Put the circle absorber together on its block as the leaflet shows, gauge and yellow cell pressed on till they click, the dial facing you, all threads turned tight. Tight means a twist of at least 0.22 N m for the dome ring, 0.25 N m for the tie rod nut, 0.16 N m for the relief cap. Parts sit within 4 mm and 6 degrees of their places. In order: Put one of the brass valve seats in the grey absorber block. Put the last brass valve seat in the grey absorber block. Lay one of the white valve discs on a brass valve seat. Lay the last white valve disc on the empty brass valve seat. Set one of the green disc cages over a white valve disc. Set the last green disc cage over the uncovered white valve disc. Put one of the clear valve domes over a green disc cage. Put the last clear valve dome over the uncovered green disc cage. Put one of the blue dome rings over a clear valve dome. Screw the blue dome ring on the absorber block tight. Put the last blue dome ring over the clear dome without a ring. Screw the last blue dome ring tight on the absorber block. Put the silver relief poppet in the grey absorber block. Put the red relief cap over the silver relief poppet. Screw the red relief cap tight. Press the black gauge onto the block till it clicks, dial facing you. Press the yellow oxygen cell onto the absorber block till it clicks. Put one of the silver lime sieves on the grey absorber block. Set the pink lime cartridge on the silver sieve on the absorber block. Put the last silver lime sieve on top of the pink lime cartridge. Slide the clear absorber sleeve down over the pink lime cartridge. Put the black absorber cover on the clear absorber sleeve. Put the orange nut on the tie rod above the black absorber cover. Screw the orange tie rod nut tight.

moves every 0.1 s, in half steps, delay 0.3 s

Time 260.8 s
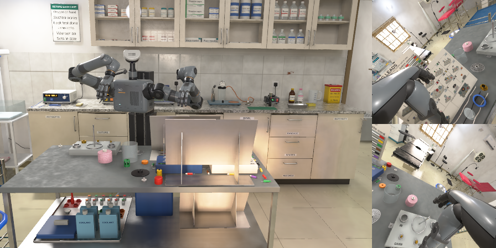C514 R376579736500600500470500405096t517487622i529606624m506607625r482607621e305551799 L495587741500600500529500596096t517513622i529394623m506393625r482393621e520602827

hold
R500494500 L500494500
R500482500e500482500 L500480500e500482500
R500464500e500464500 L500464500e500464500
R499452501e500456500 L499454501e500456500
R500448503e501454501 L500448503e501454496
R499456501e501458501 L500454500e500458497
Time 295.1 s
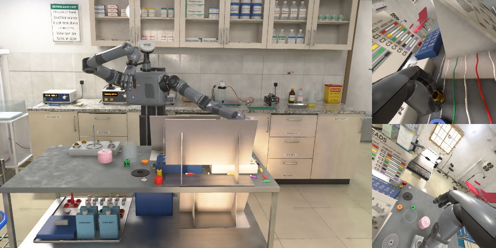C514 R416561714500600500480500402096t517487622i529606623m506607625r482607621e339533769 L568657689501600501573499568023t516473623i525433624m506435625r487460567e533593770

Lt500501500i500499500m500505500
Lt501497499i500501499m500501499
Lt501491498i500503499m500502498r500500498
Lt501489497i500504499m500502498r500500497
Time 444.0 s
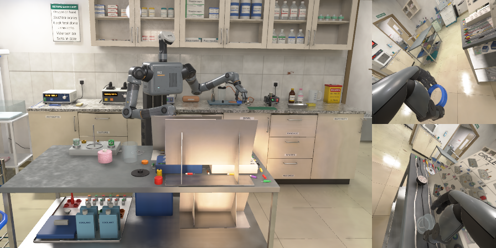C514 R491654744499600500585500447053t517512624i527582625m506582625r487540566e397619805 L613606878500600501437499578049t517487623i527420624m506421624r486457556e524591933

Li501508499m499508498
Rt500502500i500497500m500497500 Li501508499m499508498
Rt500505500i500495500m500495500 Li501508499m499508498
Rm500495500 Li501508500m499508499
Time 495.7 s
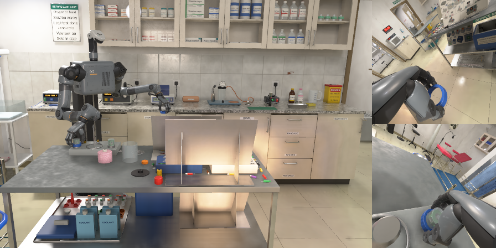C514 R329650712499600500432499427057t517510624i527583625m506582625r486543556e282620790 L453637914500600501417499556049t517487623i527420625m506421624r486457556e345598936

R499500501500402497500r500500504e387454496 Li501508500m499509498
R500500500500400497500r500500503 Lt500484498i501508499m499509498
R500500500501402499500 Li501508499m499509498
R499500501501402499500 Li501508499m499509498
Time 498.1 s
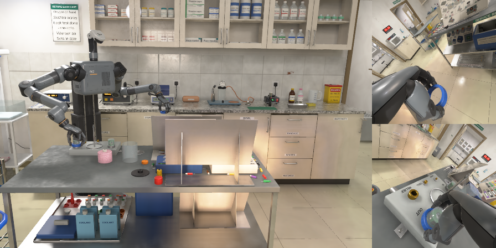C514 R328650712499600500600501504050t517514624i527580625m506581624r487540562e238569757 L453637914500600501417499556049t516487623i527420624m506421624r486457556e345598936

Rr500501498 Li501508499m499509498
Li501508499m499509498
Li501508499m499509498
Rr500501499 Li501508499m499509498
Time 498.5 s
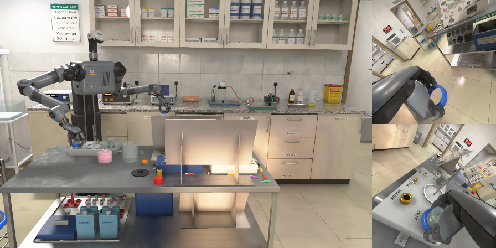C514 R328650712499600500600501492050t517514624i527580625m506581624r487540559e236569759 L453637914500600501417499556049t516487623i527420625m506421624r486457556e345598936

Li501508499m499509498
Li501508499m499509498
Li501508499m499509498
Li501508499m499509498
Li501508499m499509498
Rt501511499i500494500m500494499r500501499 Li501508500m499509498
R500498500500498500500t500503500i500498500m500498500r500501500 Li501508500m499509498
R500498500500494500500t500499500i500501500m500501500r500499500 Li501508499m499509498
R500498500500492500500t500499500i500501500m500501500r500499501 Li501508499m499509498
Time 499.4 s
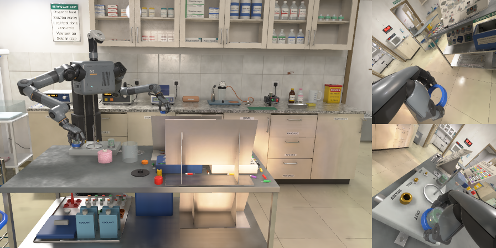C514 R328650712499600499600501492050t517514624i527580625m506581624r487542557e236569759 L453637914500600501417499556049t516487623i527420624m506421624r486457556e345598936

R500498500500494500500t500498500i500502500m500502500 Li501508499m499509498
R500498500500494500500t500498500i500502500m500503500 Li501508499m499509498
R500500500500486500500t500495500i500505500m500505500r500500502 Li501508499m499509498
R499502499501454501500i500503500m500503500r500499505 Li501508499m499509498
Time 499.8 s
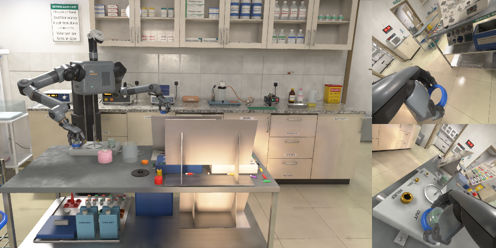C514 R328650712499600499600501496054t517512624i527582625m506582625r487542557e237569758 L453637914500600501417499556049t516487623i527420625m506421624r486457556e345598936

R499502499501424501500t500497500r500498506 Li501508499m499509498
R501498499501412499500r500499505 Li501508499m499509498
R503500500501408499500r500500504 Li501508499m499509498
R501500501501408501500r500500503 Li501508499m499509498
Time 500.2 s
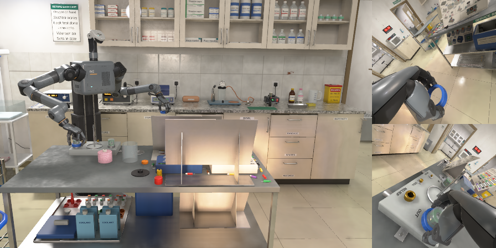C514 R328650711499600499598502521062t517507624i527586625m506586625r487541561e242571754 L453637914500600501417499556049t516487623i527420625m506421624r486457556e345598936

R501498501501410501500t500502500i500497500m500497500 Li501508499m499509498
R501498501501410501500t500504500i500496500m500495500 Li501508500m499509498
R500500500500408503500i500496500m500495500 Li501508500m499509498
R501500499499408501500t500504500i500495500m500495500 Li501508499m499509498
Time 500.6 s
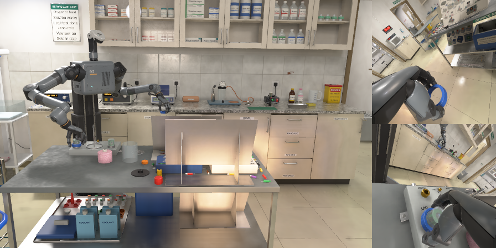C514 R328650711500600499562501579063t517507624i527586625m506586625r487540566e256577746 L453637914500600501417499556049t516487623i527420624m506421624r486457556e345598936

R501500499499418501500t500503500i500495500m500495500 Li501508499m499509498
R500500500500454503500t500503500i500500499m500500499 Li501508499m499509498
R497500500500490503500t500503500i500501500m500501500 Li501508499m499509498
R497500497500504500500i500498500m500497500 Li501508499m499509498
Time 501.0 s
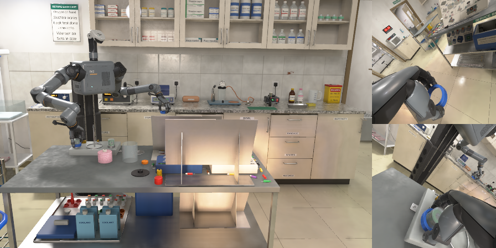C514 R329649711501600500498500600054t517511624i527581625m506581625r487540566e269579740 L453637914500600501417499556049t516487623i527420625m506421624r486457556e345598936

R499500499500516500500t501508499i500494500m500493499r500500498 Li501508499m499509498
R499502501500548500500t502514498i499491499m500490498r500500497 Li501508499m499509498
R499502501500580500500t502514498 Li501508499m499509498
R497500500500594500500t501516498i499491499m500490498r500500497e435488525 Li501508499m499509498
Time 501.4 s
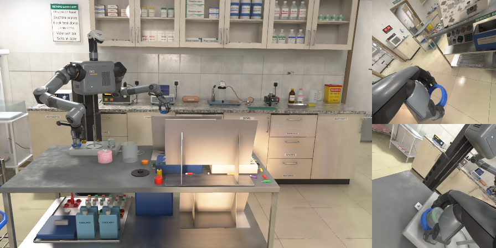C514 R328649711500600500488500599052t516513624i527582625m506581625r487540566e270580740 L453637914500600501417499556049t516487623i527420625m506421624r486457556e345598936

R497500500500596500500r500500497 Li501508499m499509498
R497500500500598500500 Li501508500m499509498
R497500500500598500500t502516498r500500497 Li501508500m499509498
R497500500500596500500 Li501508499m499509498
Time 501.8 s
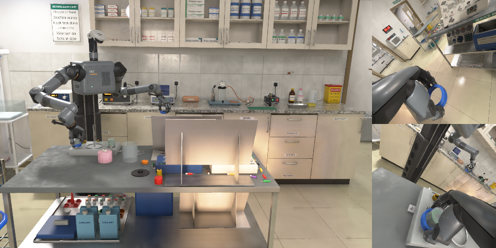C514 R328650712499600500545501589050t516513624i527580624m506579624r487540563e257578745 L453637914500600501417499556049t516487623i527420624m506421624r486457556e345598936

R497500500499594499500e436462537 Li501508499m499509498
R497500500499590499500t503516498r500501498 Li501508499m499509498
R497502500500584500500 Li501508499m499509498
R499500501499556499500 Li501508499m499509498
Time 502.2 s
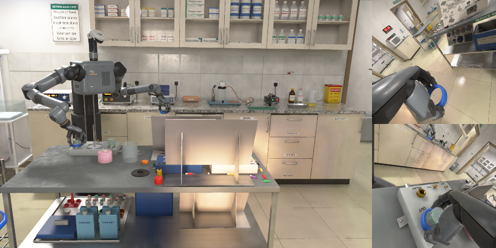C514 R328650711498600500593502537050t516513623i527580624m506579624r487540559e242572754 L453637914500600501417499556049t516487623i527420625m506421624r486457556e345598936

R500500503500522497500r500501499 Li501508499m499509498
Li501508499m499509498
Li501508499m499509498
Li501508499m499509498
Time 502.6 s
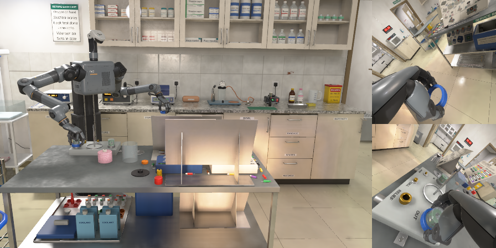C514 R328650711499600499599501488050t517513624i527580624m506579624r487541558e236567758 L453637914500600501417499556049t516487623i527420625m506421624r486457556e345598936

Li501508499m499509498
Rt501510499i500494500m500494499r500501500 Li501508499m499509498
R499500501500498500500t500502500i500499500m500499500r500501500 Li501508500m499509498
R499500501500494500500t500499500i500501500m500501500r500499500 Li501508500m499509498
R499500501500492500500t500499500i500501500m500501500r500499500 Li501508499m499509498
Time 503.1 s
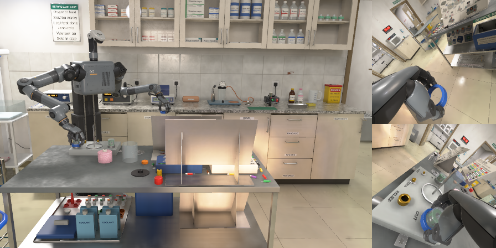C514 R328650711499600500599500487050t517513623i527580625m506579624r487542557e236567758 L453637914500600501417499556049t516487623i527420624m506421624r486457556e345598936

R499500501500494500500t500498500i500502500m500502500 Li501508499m499509498
R500500500500494500500t500497500i500502500m500502500 Li501508499m499509498
R500500500499484501500t500495500i500505500m500505500r500500502 Li501508499m499509498
R499500499499454501500m500505500r500499505 Li501508499m499509498
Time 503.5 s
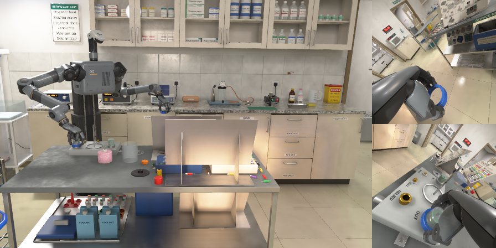C514 R328650712500600500600500492054t517511624i527582625m506581625r487542557e236567757 L453637914500600501417499556049t516487623i527420625m506421624r486457556e345598936

R500500497501424501500t500498500i500502500m500503500r500498506 Li501508499m499509498
R503498497501412499500r500499506 Li501508499m499509498
R503498500501408499500r500500505 Li501508499m499509498
R503498500501408501500 Li501508499m499509498
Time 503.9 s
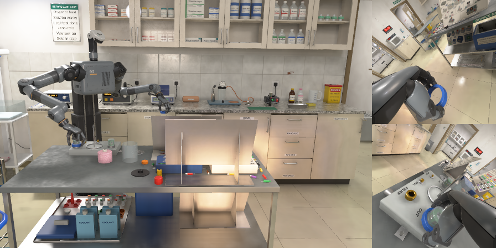C514 R328650712499600499597502524063t517507624i527587625m506586625r487540561e241569754 L453637914500600501417499556049t516487623i527420625m506421624r486457556e345598936

R503498500501408501500t500504500i500497500m500497500r500500502 Li501508499m499509498
R501498499500408500500t500505500i500495500m500495500 Li501508500m499509498
R501498499500410500500t500505500i500495500m500495500 Li501508500m499509498
R501498499500410503500t500505500i500495500m500495500 Li501508499m499509498
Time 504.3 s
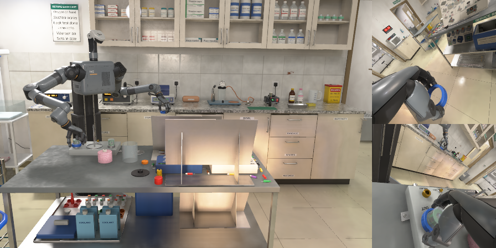C514 R328650712500600500558501581062t517508624i527586625m506586625r487540566e255576746 L453637914500600501417499556049t516487623i527420624m506421624r486457556e345598936

R501500499500418503500t500504500i500495500m500495500 Li501508499m499509498
R500500500499454501500t500501500i500499500m500499500 Li501508499m499509498
R500500500499490501500t500506500i500496500m500497499r500500499 Li501508499m499509498
R499500499499504501500t501513499i500494500m500495499r500500497 Li501508499m499509498
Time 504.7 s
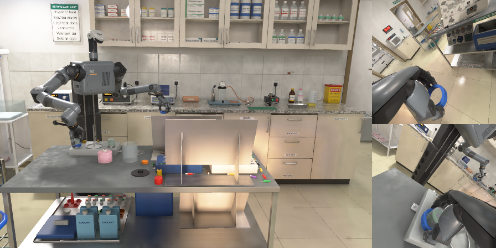C514 R328650711500600500496500600052t517512624i527581625m506580625r487540567e268579740 L453637914500600501417499556049t516487623i527420625m506421624r486457556e345598936

R499500499500516500500t501516498i499492499m500494498 Li501508499m499509498
R499500499500548500500r500500497 Li501508499m499509498
R499500501500580500500t502516498i499490499m500491499r500500497 Li501508499m499509498
R499500501500592500500m500491499r500500497e435484525 Li501508499m499509498
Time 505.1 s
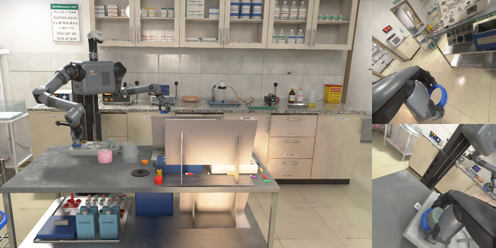C514 R328650711500600500496500600050t516514624i527581625m506580624r487540564e268579740 L453637914500600501417499556049t516487623i527420625m506421624r486457556e345598936

R497500500500596500500r500500497 Li501508499m499509498
R497500500500596500500 Li501508499m499509498
R499500501500596500500r500501497 Li501508500m499509498
R499500501499596499500 Li501508500m499509498
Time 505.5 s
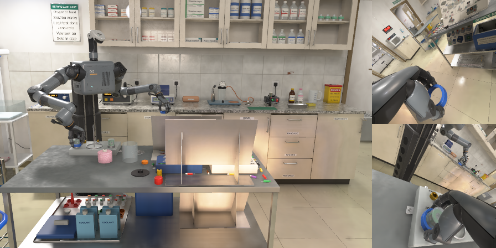C514 R328650711499600499558501582050t516514624i527580625m506579625r487540561e255576746 L453637914500600501417499556049t516487623i527420624m506421624r486457556e345598936

R497500500499594499500 Li501508499m499509498
R497500500499584499500r500501498 Li501508499m499509498
R497502500499574499500 Li501508499m499509498
R499500501499558499500 Li501508499m499509498
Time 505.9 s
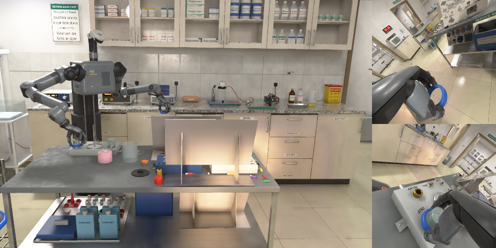C514 R328650711498600499595502531050t516514624i527580625m506579625r487541558e244572752 L453637914500600501417499556050t516487623i527420625m506421624r486457556e345598936

R500500503501528499500e489490508 Li501508499m499509498
Li501508499m499509498
R500500500 Li501508499m499509498
R500500500499500501500 Li501508499m499509498
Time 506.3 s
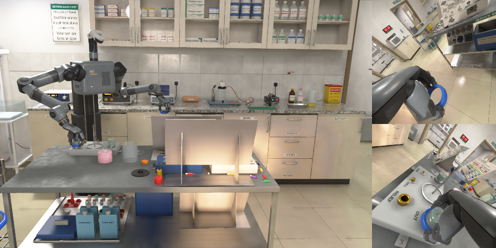C514 R328650712499600500598501482050t516514624i527580625m506579625r487542556e236565757 L453637914500600501417499556049t516487623i527420625m506421624r486457556e345598936

Li501508499m499509498
Li501508499m499509498
Rt501509499i500495499m500496499 Li501508500m499509498
Rt500501500i500499500m500499500 Li501508500m499509498
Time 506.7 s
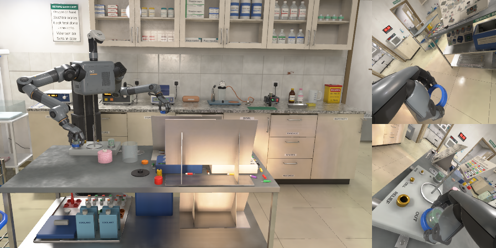C514 R328650712499600499598501482050t516514624i527580625m506579625r487542556e236565757 L453637914500600501417499556049t516487623i527420625m506421624r486457556e345598936

Rt500499500i500501500m500501500 Li501508499m499509498
Rt500499500i500501500m500501500 Li501508499m499509498
Rt500498500i500502500m500502500 Li501508499m499509498
Rt500498500i500503500m500503500 Li501508499m499509498
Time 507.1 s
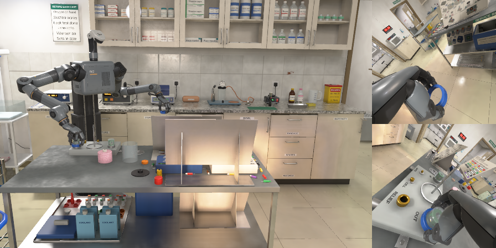C514 R328650712499600500598501482052t516512624i527582625m506580625r487542556e236565757 L453637914500600501417499556049t516487623i527420625m506421624r486457556e345598936

Rt500495500i500505500m500506500r500499503 Li501508499m499509498
Ri500503500m500504500r500499505 Li501508499m499509498
Rr500500507 Li501508499m499509498
Rt501499500r500499506 Li501508499m499509498
Rr500499505 Li501508499m499509498
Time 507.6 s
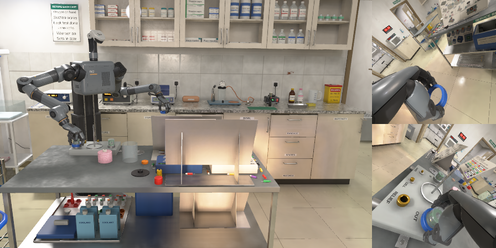C514 R328650712499600500598501482061t516509624i527586625m506585625r487541558e236565757 L453637914500600501417499556049t516487623i527420625m506421624r486457556e345598936

Li501508499m499509498
Rr500500502 Li501508499m499509498
Li501508500m499509498
Li501508500m499509498
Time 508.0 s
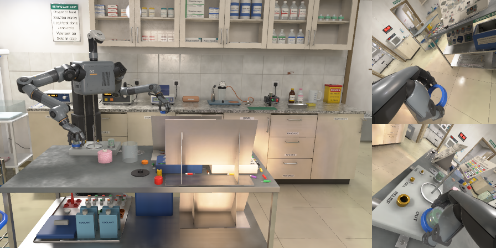C514 R328650712499600500598501482063t517507624i527586625m506586625r487540565e236565757 L453637914500600501417499556049t516487623i527420625m506421624r486457556e345598936

Li501508499m499509498
Li501508499m499509498
Li501508499m499509498
Li501508499m499509498
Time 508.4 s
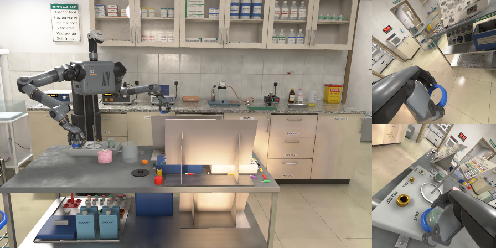C514 R328650712499600500598501482063t517507624i527586625m506586625r487540567e236565757 L453637914500600501417499556049t516487623i527420625m506421624r486457556e345598936

Li501508499m499509498
Lt502483498i501508499m499509498
Li501508499m499509498
Li501508499m499509498
R501500501e496526515 Li501508499m499509498
Re494560534 Li501508499m499509498
Re498574544 Li501508500m499509498
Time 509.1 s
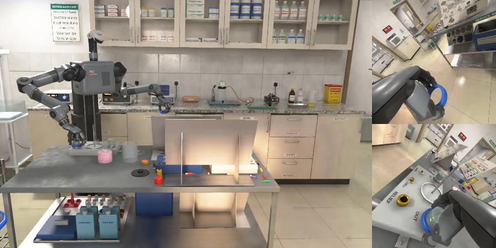C514 R328650712499600500598501482063t517507624i527586625m506586625r487540567e236565757 L453637914500600501417499556049t517487623i527420625m506421624r486457556e345598936

Re505576545 Li501508500m499509498
Re512574547 Li501508499m499509498
Re519574546 Li501508499m499509498
R500500497e528572546 Li501508499m499509498
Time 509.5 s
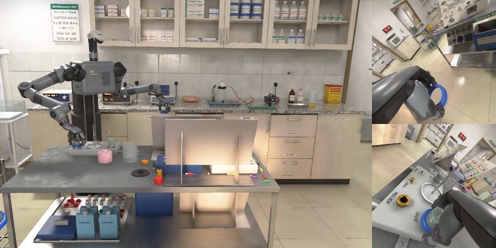C514 R328650712499600500598501482063t517507624i527586625m506586625r487540567e236580766 L453637914500600501417499556050t517487623i527420625m506421624r486457556e345598936

Re533570546 Li501508499m499509498
R501498499499500499500e540566544 Li501508499m499509498
Re548562543 Li501508499m499509498
Re553558540 Li501508499m499509498
